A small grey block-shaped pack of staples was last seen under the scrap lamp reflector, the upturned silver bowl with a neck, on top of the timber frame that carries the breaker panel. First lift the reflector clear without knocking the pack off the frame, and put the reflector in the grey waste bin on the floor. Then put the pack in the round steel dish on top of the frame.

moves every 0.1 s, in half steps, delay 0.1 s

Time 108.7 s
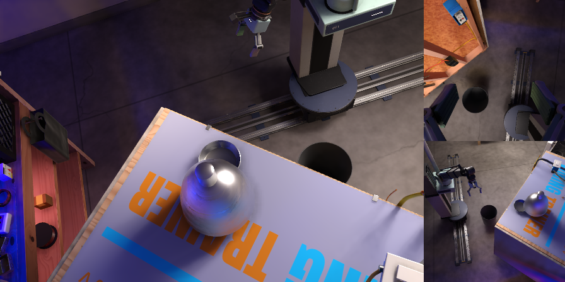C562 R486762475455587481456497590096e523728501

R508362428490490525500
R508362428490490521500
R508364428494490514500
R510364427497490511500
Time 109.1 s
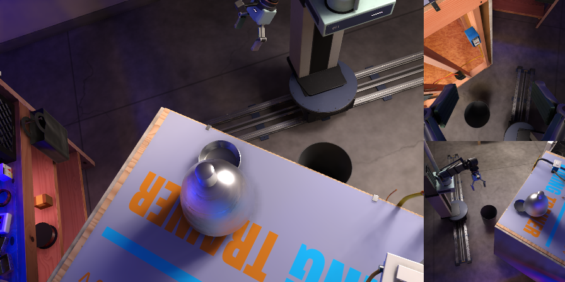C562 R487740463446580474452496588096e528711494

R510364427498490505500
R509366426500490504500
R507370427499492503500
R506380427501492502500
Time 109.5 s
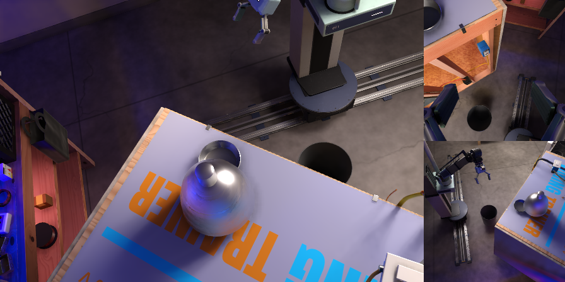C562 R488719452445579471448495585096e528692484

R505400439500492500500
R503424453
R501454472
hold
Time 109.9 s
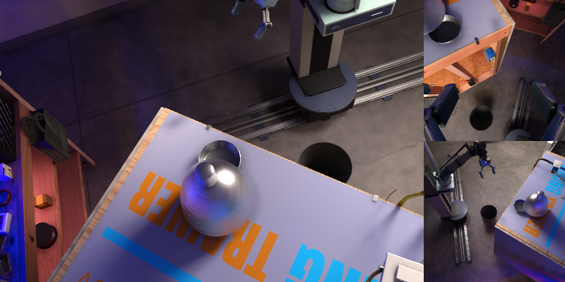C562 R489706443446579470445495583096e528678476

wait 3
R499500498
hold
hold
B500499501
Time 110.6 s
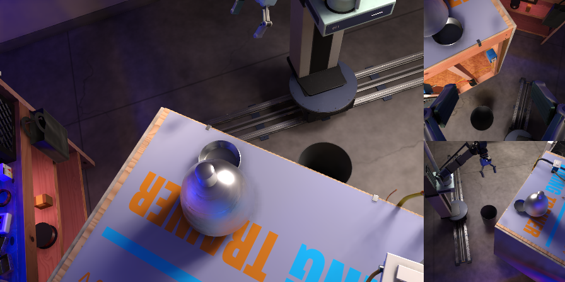C562 R489705443446579469445495583096e528678476

B500495503
B500489507
B500482511
B500476515
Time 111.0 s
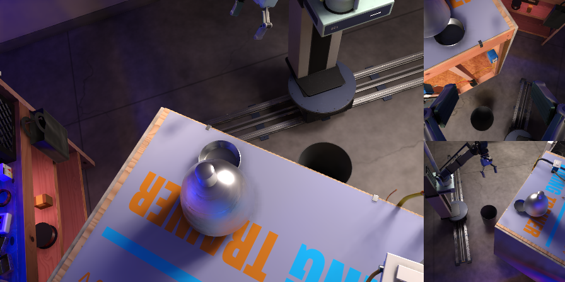C562 R488704440447579468443495582096e526678473

B499471518
B499465521
B499460524
B497455528
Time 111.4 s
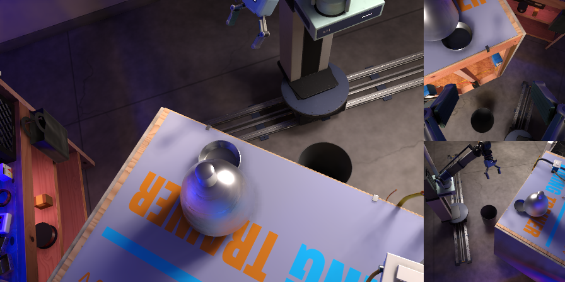C562 R486704430449579465438495579096e522678466

B495450531
B495445533
B493441535
B490437538
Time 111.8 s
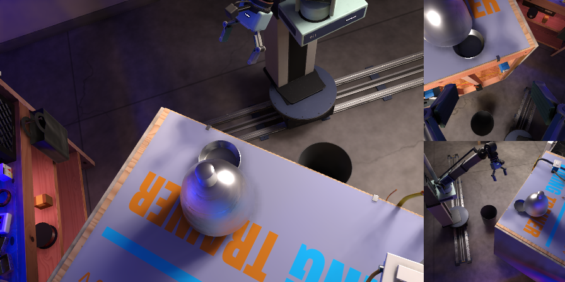C562 R481705415452579461431495572096e514678455

B488434540
B486432541
B484431542
B481429543
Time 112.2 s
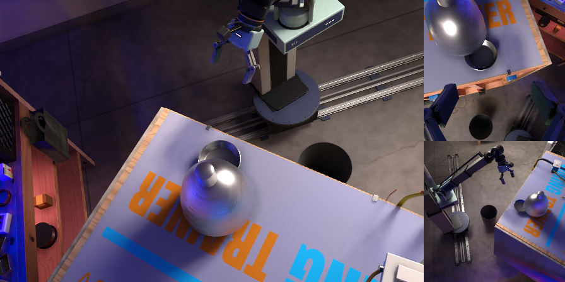C562 R476705400458579455423495563096e504678443

B478428544
B475428544
R500500500 B473430544
B472432544
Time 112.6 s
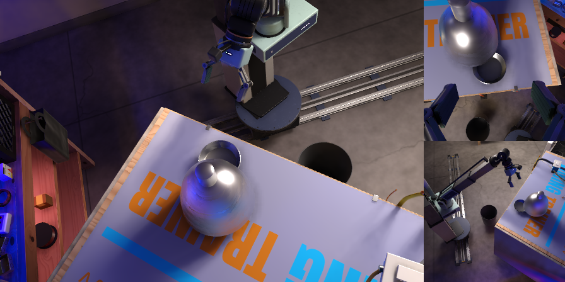C562 R471705387464579450415495553096e493678433

B470434543
B468436542
B468439540
B468443539
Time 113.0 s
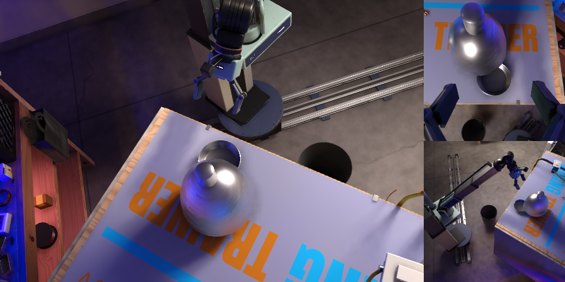C562 R467704378470579446409495542096e483677426

B467448537
B468452535
B470456532
B472461530
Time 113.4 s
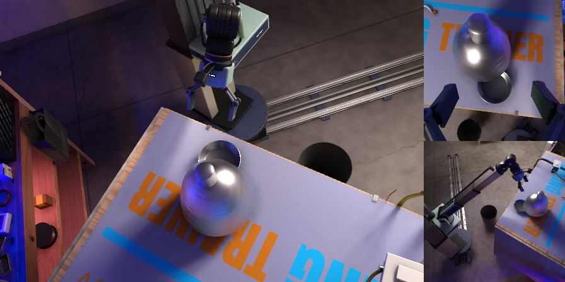C562 R465705372476579443405495532096e475677422

B473466527
B476470523
B479475520
B482480517
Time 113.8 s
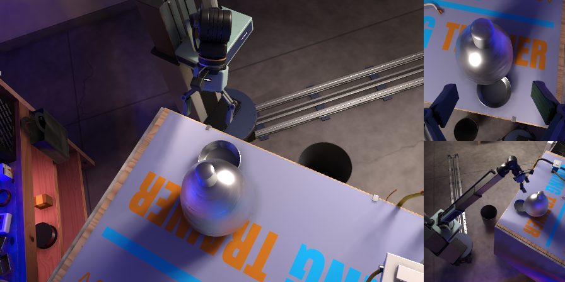C562 R463705369480579442403495525096e470677420

B486484513
B490488509
B494493506
hold
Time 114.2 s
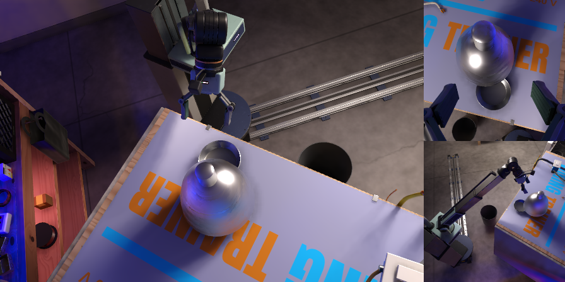C562 R462705369482579441403495522096e468678420

hold
hold
hold
R501498497
R511492481500498500500
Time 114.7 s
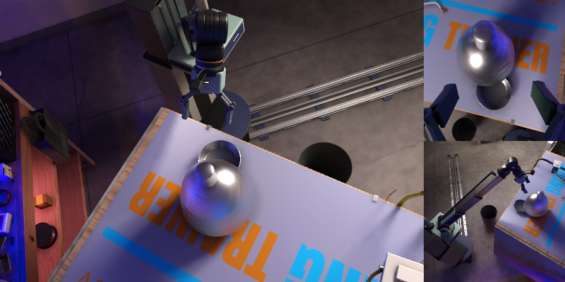C562 R462704369482579441403495522096e468677420

R517484460
R516488431
R510496410
R499508411
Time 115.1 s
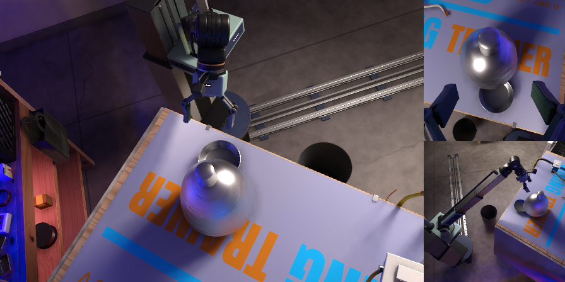C562 R465703360483579441402495521096e470675411

R493512425
R492510454500500500500
hold
R498504492
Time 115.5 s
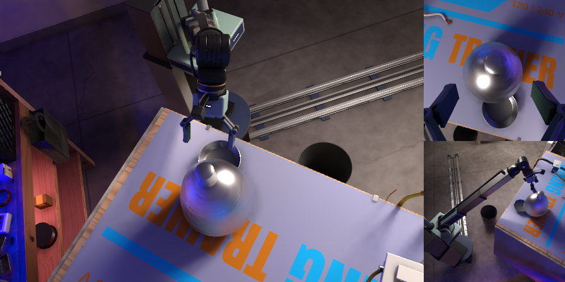C562 R464704351483579441402495522096e469676402

hold
hold
R496516488499502498500
R491532478499502494500
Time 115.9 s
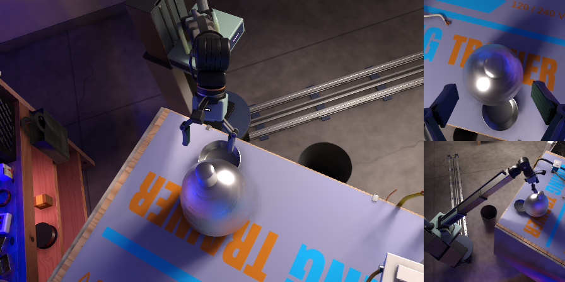C562 R464705350483579441403495522096e469677402

R485554463497504490500
R481566454496504488500
R483568453497504490500
R486562455498502492500
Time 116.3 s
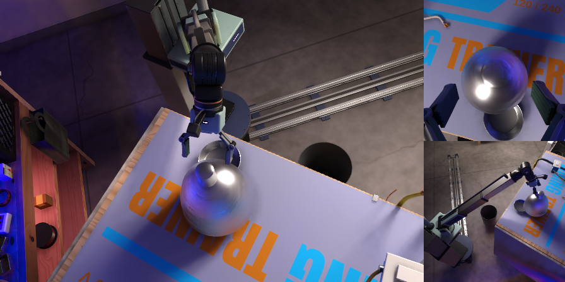C562 R461715343486579440403501524096e465685397

R490552463
R493544468
R494530479
hold
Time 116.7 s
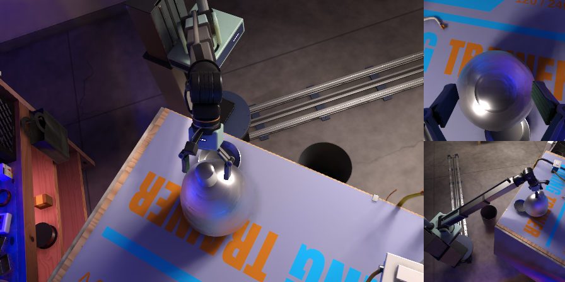C562 R460721339487579440403502524096e463692392

hold
hold
hold
R500500500500500500460
R500500500500500500460
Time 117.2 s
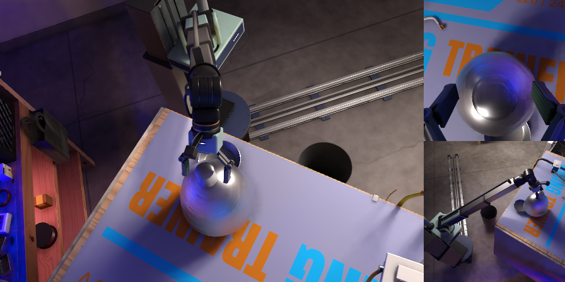C562 R460722338487579440403502524096e463693392

R500500500500500500460
R500500500500500500461
hold
hold
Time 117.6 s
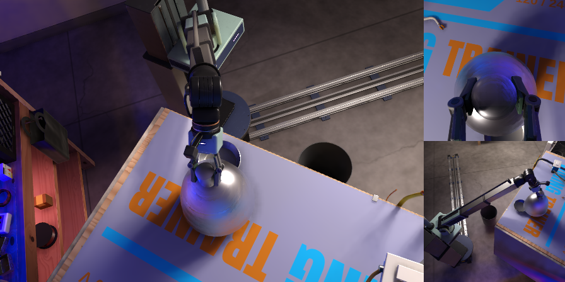C562 R460722338487579440403502524047e463692392

R500490500
R500470500500500500494
R500444500
R500418500
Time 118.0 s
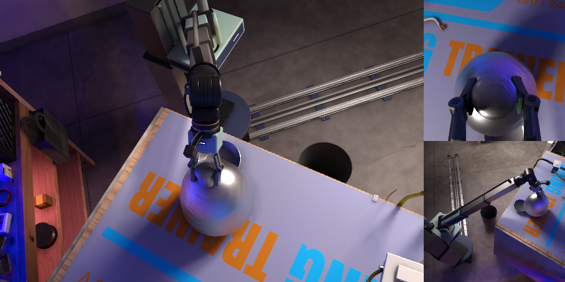C562 R460719338487579440403502524047e463689392

R500410500
R500418500
R500440500
hold
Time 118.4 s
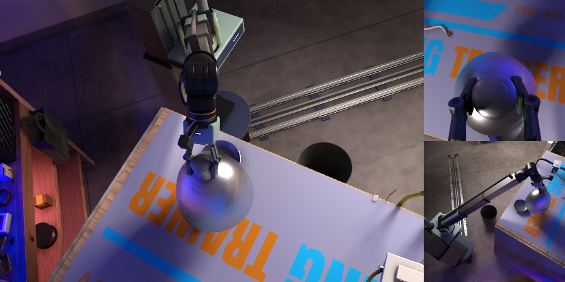C562 R460706338487579440403502524047e463678391

hold
hold
hold
R515494521500498500500
R535492543500496500500
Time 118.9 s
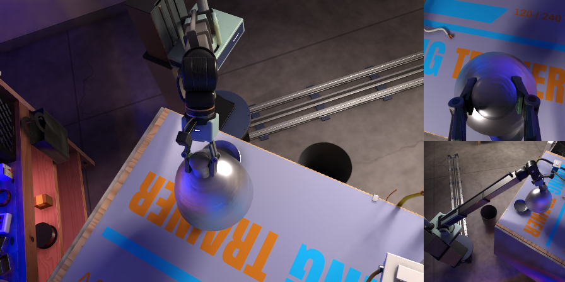C562 R460705338487579440403502524047e463676391

R565492570500492500500
R588494588500488500500
R605500599500484500500
R610506605500482500500
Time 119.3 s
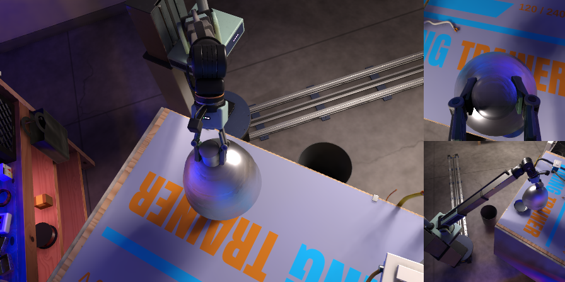C562 R469704348490579439402502520047e472676403

R613510606500482500500
R615516605500480500500
R616520603500480500500
R615524605500480500500
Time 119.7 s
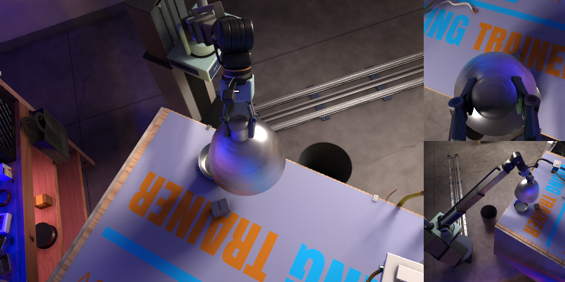C562 R487706365496579439400502510047e485679418

R615528605500480500500
R614532603500480500500
R613538602500478500500
R610544601500478500500
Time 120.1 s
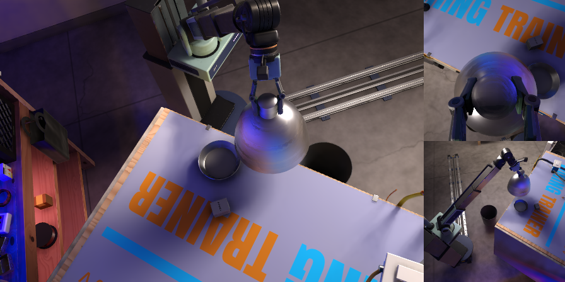C562 R505710381502579438400502499047e497684434

R609552599500478500500
R606560596502480499500
R605568595502480499500
R599576593502480499500
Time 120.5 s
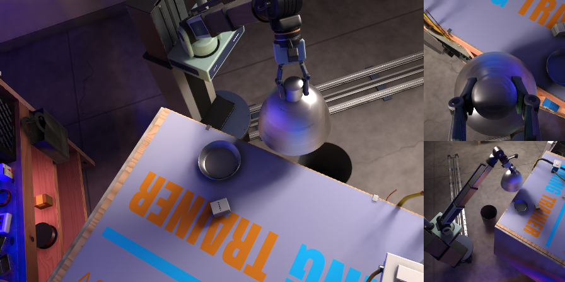C562 R523719396509579439401502487047e509693448

R593586589500480500500
R588596583500480500500
R580606578500482500500
R573614573502484499500
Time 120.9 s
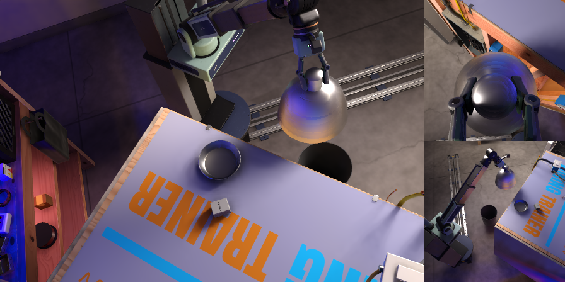C562 R537733410515579440403502477047e517707460

R564622568502486499500
R559628562502488499500
R552634557500488500500
R546638551500490500500
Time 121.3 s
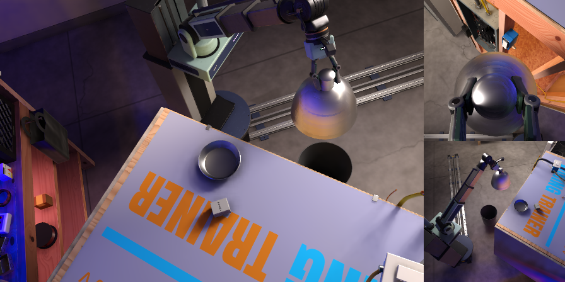C562 R548752420520579442405502470047e523725468

R539642545501490502500
R535644543501492502500
R531646538500492500500
R527648535500492500500
